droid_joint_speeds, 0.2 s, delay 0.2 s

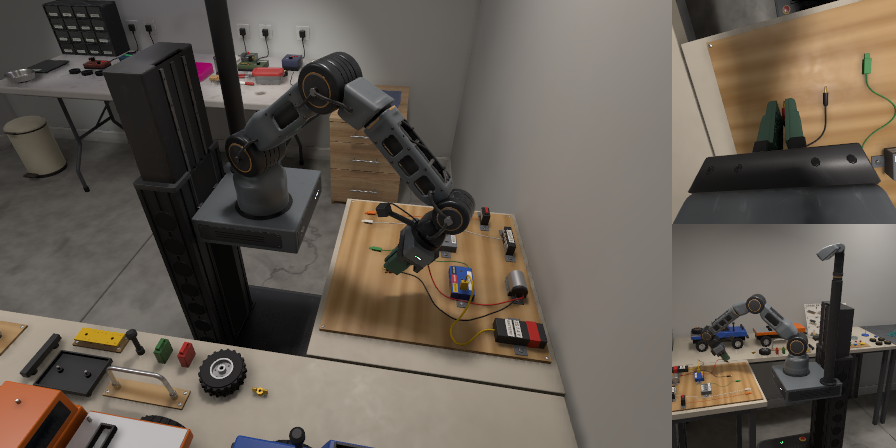R joints 24 41 88 -12 80 -18, 432 -206 92, -53 1 -85, 1 100 0, 7. Torso joints 473. Base. Camera 428 -839 707, -15 76 -63, 98 19 -1

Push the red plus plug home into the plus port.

[-0.06, -0.18, 0.07, 0.27, -0.53, -0.07, 1.00, 0.000, 0.000, 0.000, 0.00]
